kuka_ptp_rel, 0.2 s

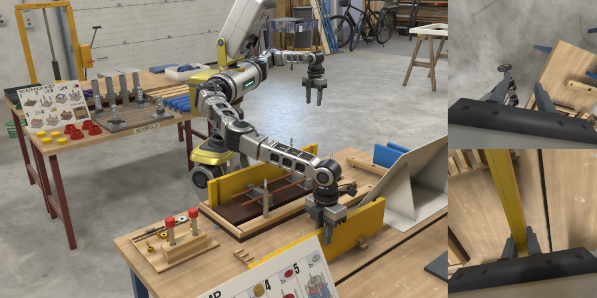R joints 77 46 -84 40 -93 81 -69, 544 -475 900, 0 0 -100, 88 -47 0, 18. L joints 92 103 -85 130 -85 96 96, 267 400 1030, 0 -1 -100, 93 -37 0, 50. Torso joints 452. Base. Camera 766 -1467 1604, -43 81 -39, 89 45 -5

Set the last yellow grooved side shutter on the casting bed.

R: PTP_REL {A1 -0.01, A2 0.19, A3 -0.01, A4 0.36, A5 -0.02, A6 0.00, A7 0.17}
R: GRIP(0.0)
